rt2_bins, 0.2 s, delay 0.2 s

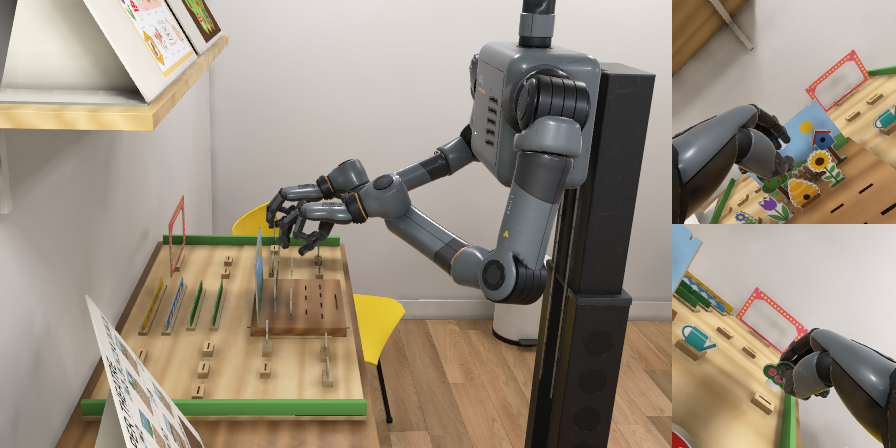R 542 -364 84, 45 4 -89, 89 9 46, 0, tips 20 56 115, 25 67 124, 6 64 128, -12 33 67. L 492 -36 149, 46 -2 -89, -88 6 -46, 21, tips 17 -36 123, 26 -73 125, 6 -73 125, -12 -33 68. Base. Camera 487 1488 704, -4 -95 -31, -100 4 3

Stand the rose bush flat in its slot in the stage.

0 115 161 135 128 128 128 255 128 128 128 128 128 128 128 128 128 128 128 128 132 162 126 127 132 128 200 128 128 128 128 128 128 128 128 128 128 128 128 128 128 128
